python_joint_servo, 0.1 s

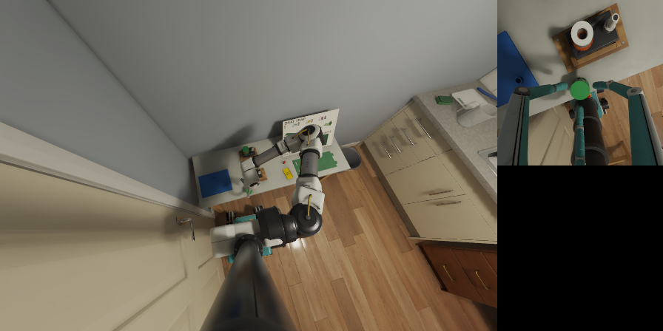R joints 83 30 -123 122 -120 63 61, 292 -70 77, 5 2 -100, -76 -65 -5, 59, tips 0 -36 199, 31 18 199, -31 18 199. Torso joints 492. Camera 32 -17 1211, 35 -6 -93, -19 -98 0
arm.servo_j([1.455, 0.526, -2.144, 2.123, -2.090, 1.100, 1.059])
arm.gripper.move(0.059)
arm.move_thumb(0.000, -0.036, 0.199)
arm.move_index(0.031, 0.018, 0.199)
arm.move_middle(-0.031, 0.018, 0.199)
torso.move(0.492)

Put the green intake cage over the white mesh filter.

arm.servo_j([1.468, 0.496, -2.169, 2.070, -2.010, 1.071, 0.880])
